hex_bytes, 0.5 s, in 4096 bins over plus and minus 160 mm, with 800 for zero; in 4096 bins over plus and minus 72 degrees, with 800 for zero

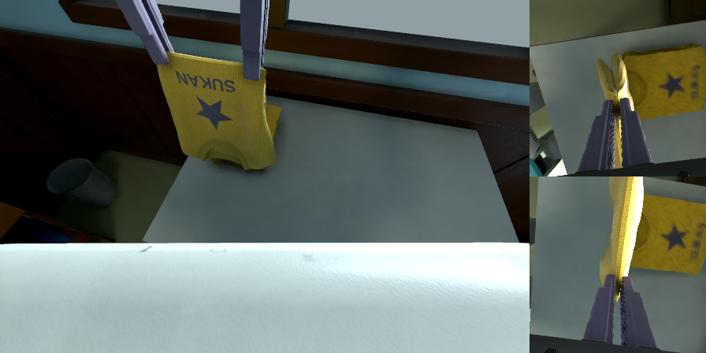R -17 174 289, -8 100 1, 24 1 97, 8. L -164 173 326, 7 100 -2, 24 0 97, 8. Base. Head 0 60. Camera 1256, 0 87 50, 100 0 0

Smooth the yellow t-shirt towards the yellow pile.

8038027FC7F8801800F0B800800800800800800F014298187AE800800
